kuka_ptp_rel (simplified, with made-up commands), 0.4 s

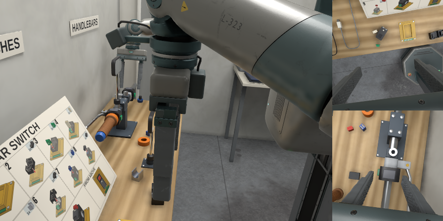R joints 106 53 -110 80 -65 78 -67, 667 -378 153, 0 26 -97, 100 1 0, 68. L joints 139 76 -113 121 113 -105 46, 417 436 298, 0 0 -100, 0 -100 0, 128. Torso joints 708. Base. Camera 392 818 553, 8 -92 -39, -99 -11 6

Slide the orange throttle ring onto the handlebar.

R: PTP_REL {A1 2.82, A2 4.57, A3 0.84, A4 12.38, A5 3.09, A6 -6.28, A7 10.23}
R: GRIP(65.2)
L: PTP_REL {A1 0.08, A2 -0.14, A3 0.06, A4 -0.14, A5 0.14, A6 -0.10, A7 0.01}
SET_torso({t1 -1.5})
